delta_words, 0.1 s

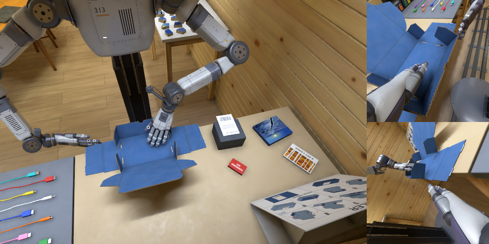R -463 834 597, 50 7 86, 80 36 -49, 29, tips 55 104 74, 27 143 97, 4 153 102, -17 142 102, -40 123 85. L -104 818 599, -10 92 38, 38 -32 87, 29, tips 55 -104 74, 26 -143 97, 4 -153 102, -17 -145 97, -40 -123 85. Base. Camera 1646, 1 80 60, 100 -2 0

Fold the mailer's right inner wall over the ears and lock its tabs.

R right 4 down 41 near 13 tipaway 3 cw 2 tipright 2 open 1t500500500i500499500m500501500r500503496l500501499 L right 1 down 4 away 3 tipaway 2 tipright 1 close 4t500500500i500500500m498507507r500500500l500500500 B500500500
